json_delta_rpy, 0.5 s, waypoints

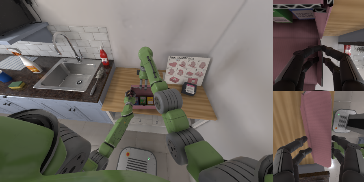R 588 43 1049, -9 -1 -100, -99 -8 9, 65, tips 19 -38 146, 18 43 147, -18 37 147, -18 -28 144. L 584 145 924, 95 10 -29, -10 99 0, 0, tips 18 13 144, 18 1 142, -18 -3 144, -18 9 146. Base. Camera 106 14 1601, 60 10 -80, 17 -99 0

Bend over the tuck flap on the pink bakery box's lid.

{"right": {"position": {"x": 3.3, "y": -92.2, "z": 0.6}, "rotation": {"roll": 12.0, "pitch": -9.8, "yaw": -25.6}, "grip": 0.24, "thumb": {"thumb_x": 0.0, "thumb_y": 15.4, "thumb_z": 0.1}, "index": {"index_x": 0.0, "index_y": -19.4, "index_z": -0.3}, "middle": {"middle_x": 0.0, "middle_y": 0.2, "middle_z": -1.0}, "ring": {"ring_x": 0.0, "ring_y": 6.1, "ring_z": 2.1}}, "left": {"position": {"x": -0.4, "y": 0.3, "z": -1.1}, "rotation": {"roll": -0.3, "pitch": -0.2, "yaw": 0.1}, "thumb": {"thumb_x": 0.2, "thumb_y": -27.0, "thumb_z": -16.0}, "index": {"index_x": 0.0, "index_y": 34.0, "index_z": -27.0}, "middle": {"middle_x": 0.0, "middle_y": 38.6, "middle_z": -33.0}, "ring": {"ring_x": 0.0, "ring_y": -43.5, "ring_z": -34.9}}}
